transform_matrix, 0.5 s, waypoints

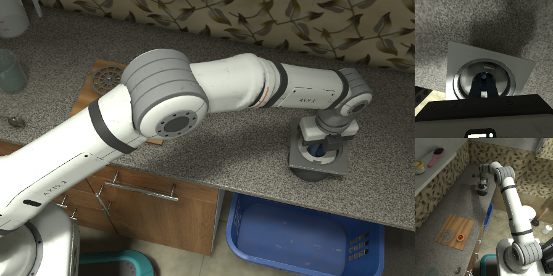R 254 -667 56, -1 0 -100, 7 -100 0, 10. Camera -154 -359 861, 50 -7 -87, -9 -100 2
matrix: 0.997 0.072 -0.005 0.254 0.072 -0.997 0.000 -0.667 -0.005 -0.001 -1.000 0.056; gripper: 0.010

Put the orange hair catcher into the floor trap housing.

matrix: 0.997 0.072 -0.005 0.256 0.072 -0.997 0.000 -0.663 -0.005 -0.001 -1.000 0.098; gripper: 0.024
